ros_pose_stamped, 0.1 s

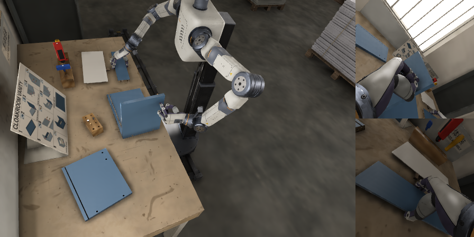R 460 -203 866, 0 0 -100, 99 10 0, 81, tips 15 1 124, 21 102 126, 4 94 125, -12 94 122, -28 96 107. L 296 387 1089, 48 -87 6, -88 -48 1, 0, tips 21 -44 80, 17 -47 124, 6 -44 75, -10 -40 66, -23 -39 60. Base. Camera 513 1099 1888, -27 -59 -76, -96 23 16
right_pose: {position: {x: 0.4603, y: -0.2033, z: 0.8663}, orientation: {x: -0.671, y: -0.742, z: 0.001, w: 0.001}}
right_gripper: {position: 0.0815}
right_thumb: {thumb_x: 0.0155, thumb_y: 0.0011, thumb_z: 0.1243}
right_index: {index_x: 0.0206, index_y: 0.1016, index_z: 0.1255}
right_middle: {middle_x: 0.0037, middle_y: 0.0936, middle_z: 0.1251}
right_ring: {ring_x: -0.0125, ring_y: 0.0939, ring_z: 0.1218}
right_little: {little_x: -0.0279, little_y: 0.0956, little_z: 0.1067}
left_pose: {position: {x: 0.2956, y: 0.3865, z: 1.0893}, orientation: {x: 0.593, y: -0.347, z: 0.624, w: 0.372}}
left_gripper: {position: 0.0000}
left_thumb: {thumb_x: 0.0211, thumb_y: -0.0440, thumb_z: 0.0802}
left_index: {index_x: 0.0174, index_y: -0.0473, index_z: 0.1244}
left_middle: {middle_x: 0.0057, middle_y: -0.0439, middle_z: 0.0748}
left_ring: {ring_x: -0.0097, ring_y: -0.0404, ring_z: 0.0662}
left_little: {little_x: -0.0225, little_y: -0.0385, little_z: 0.0597}
base: {forward: 0.0000, left: 0.0000, turn_left: 0.000}

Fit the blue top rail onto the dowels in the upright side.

right_pose: {position: {x: 0.4604, y: -0.2033, z: 0.8665}, orientation: {x: -0.671, y: -0.742, z: 0.001, w: 0.001}}
right_gripper: {position: 0.0614}
right_thumb: {thumb_x: 0.0165, thumb_y: 0.0291, thumb_z: 0.1233}
right_index: {index_x: 0.0206, index_y: 0.0896, index_z: 0.1285}
right_middle: {middle_x: 0.0037, middle_y: 0.0866, middle_z: 0.1251}
right_ring: {ring_x: -0.0125, ring_y: 0.0940, ring_z: 0.1218}
right_little: {little_x: -0.0280, little_y: 0.0943, little_z: 0.1070}
left_pose: {position: {x: 0.2957, y: 0.3865, z: 1.0893}, orientation: {x: 0.593, y: -0.347, z: 0.625, w: 0.372}}
left_thumb: {thumb_x: 0.0211, thumb_y: -0.0441, thumb_z: 0.0802}
left_index: {index_x: 0.0170, index_y: -0.0475, index_z: 0.1250}
left_middle: {middle_x: 0.0057, middle_y: -0.0439, middle_z: 0.0747}
left_ring: {ring_x: -0.0097, ring_y: -0.0400, ring_z: 0.0662}
left_little: {little_x: -0.0225, little_y: -0.0385, little_z: 0.0596}
base: {forward: 0.0001, left: 0.0000, turn_left: 0.000}
